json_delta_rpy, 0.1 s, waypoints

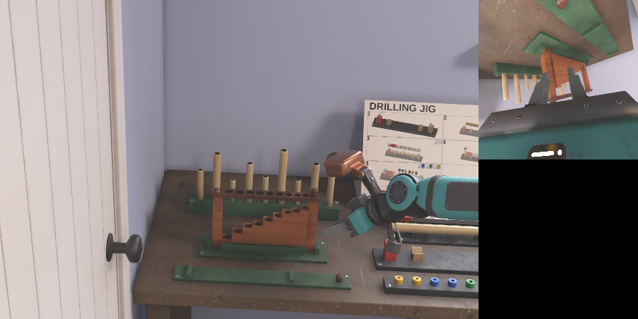R 551 -289 116, 70 -28 -65, 37 93 0, 33. Camera 376 1211 1008, 23 -87 -44, -96 -28 3

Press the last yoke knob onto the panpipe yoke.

{"arm": {"position": {"x": -38.7, "y": 42.4, "z": -60.2}, "rotation": {"roll": -0.2, "pitch": -0.2, "yaw": 8.0}, "grip": 0.33}}
